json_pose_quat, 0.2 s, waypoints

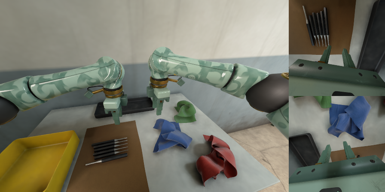R 569 -58 963, 1 0 -100, -97 -26 -1, 40. L 535 112 941, 0 1 -100, 100 0 0, 36. Base. Head 0 32. Camera 226 -2 1244, 85 0 -52, 0 -100 0
{"right": {"position": [0.569, -0.058, 0.963], "rotation": [0.002, -0.793, 0.609, -0.004], "gripper": 0.040}, "left": {"position": [0.535, 0.112, 0.941], "rotation": [0.005, -0.709, -0.706, -0.002], "gripper": 0.036}, "base": [0.000, 0.000, 0.000], "head": [0.000, 0.551]}

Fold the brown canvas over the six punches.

{"right": {"position": [0.569, -0.056, 0.963], "rotation": [0.002, -0.793, 0.609, -0.006]}, "left": {"position": [0.534, 0.113, 0.941], "rotation": [0.003, -0.706, -0.708, 0.001]}, "base": [-0.001, 0.003, 0.074], "head": [-0.002, 0.551]}
